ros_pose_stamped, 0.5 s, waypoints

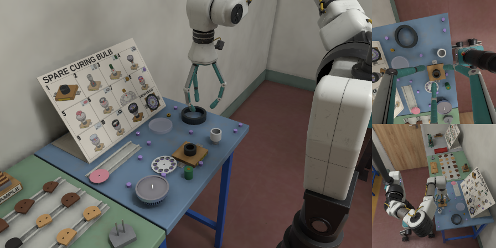R 428 -111 167, 0 0 -100, -78 63 0, 55, tips 0 -33 200, 30 17 200, -30 17 200. Base. Camera 29 578 644, 45 -68 -57, -83 -55 0
pose: {position: {x: 0.4275, y: -0.1112, z: 0.1671}, orientation: {x: 0.430, y: -0.903, z: -0.002, w: 0.000}}
gripper: {position: 0.0554}
thumb: {thumb_x: 0.0000, thumb_y: -0.0333, thumb_z: 0.1996}
index: {index_x: 0.0300, index_y: 0.0171, index_z: 0.1996}
middle: {middle_x: -0.0300, middle_y: 0.0172, middle_z: 0.1996}
base: {forward: 0.0000, left: 0.0000, turn_left: 0.000}

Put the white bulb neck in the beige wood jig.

pose: {position: {x: 0.3955, y: -0.1427, z: 0.0949}, orientation: {x: 0.627, y: -0.779, z: -0.001, w: 0.004}}
gripper: {position: 0.0544}
thumb: {thumb_x: 0.0000, thumb_y: -0.0336, thumb_z: 0.1996}
index: {index_x: 0.0291, index_y: 0.0169, index_z: 0.1994}
middle: {middle_x: -0.0291, middle_y: 0.0170, middle_z: 0.1994}
base: {forward: 0.0001, left: 0.0005, turn_left: 0.000}
